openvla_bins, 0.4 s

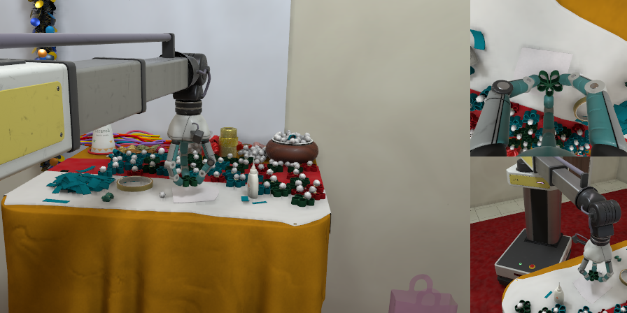R -107 48 1116, -3 97 25, -98 -8 19, 35, tips 0 -24 146, 23 14 146, -22 13 146. Camera 1142, 2 -97 -25

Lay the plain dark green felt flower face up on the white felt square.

128 138 131 128 128 128 36 128 128 128 128 128 128 128 128 128
